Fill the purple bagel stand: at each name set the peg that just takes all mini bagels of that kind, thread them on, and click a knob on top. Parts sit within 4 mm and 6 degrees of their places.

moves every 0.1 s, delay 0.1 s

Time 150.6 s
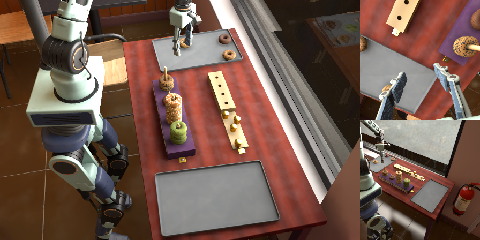C550 R501744555500600500443500418070e438619525

R503515552
R503515552
R503514551
R503516551
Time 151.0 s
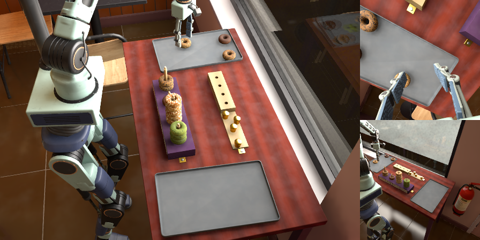C550 R503751578500600500443500418070e441631537

R502519547
R502522539
R502521525
R502517511
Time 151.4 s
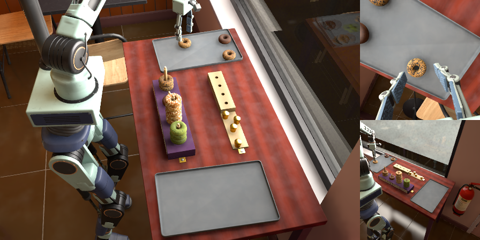C550 R503759597500600500443499418070e444647547

R501508503
hold
hold
hold
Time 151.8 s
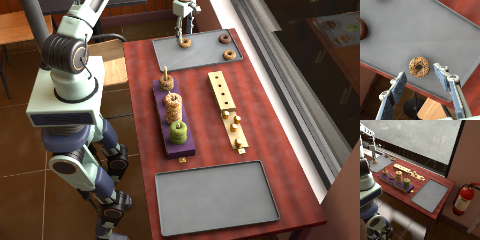C550 R503762599500600500443500418070e445651548

hold
hold
R501506500
R501512500
R500518500
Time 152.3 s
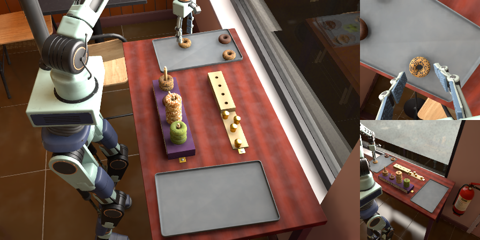C550 R504763599500600501443501418070e445651548

R500520500
R500517500e501513506
R500512500
R499506500
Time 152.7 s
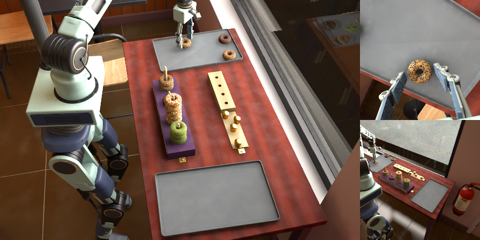C550 R504771599500600500443500418070e446656550

R500502500
hold
R500500500499500500480
hold
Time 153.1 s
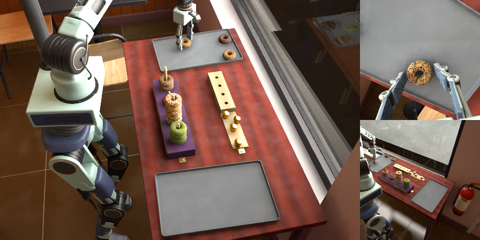C550 R504773599500600501443500418070e446657550

hold
hold
hold
hold
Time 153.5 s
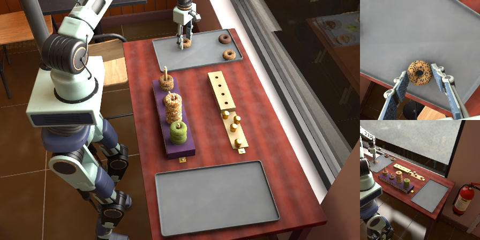C550 R504772599500600500443500418055e446658551

hold
hold
hold
hold
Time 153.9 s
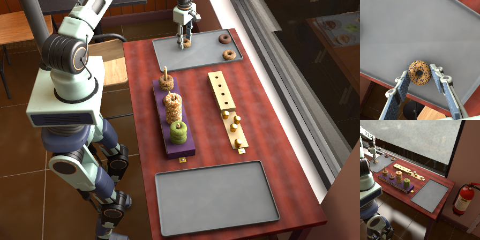C550 R504772599500600500443500418051e446658551

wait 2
R500492500
R500482499
R499470493
R496463484
